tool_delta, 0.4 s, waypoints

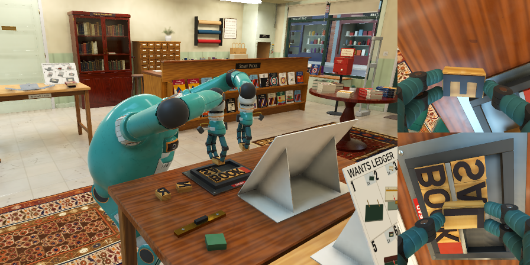R 84 440 1077, 7 99 -11, -47 13 87, 45, tips 0 -31 145, 12 32 147, -12 31 146. L 212 440 1237, 0 100 -1, 16 -1 -99, 45, tips 0 31 145, 12 -31 146, -12 -31 146. Base. Camera 529, 1 30 95, 100 -2 0

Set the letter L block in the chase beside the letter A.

R476520515503499486485t500517496i500486497m500486497 L500500500500500500485t500484495i500514497m500514497 B500500500
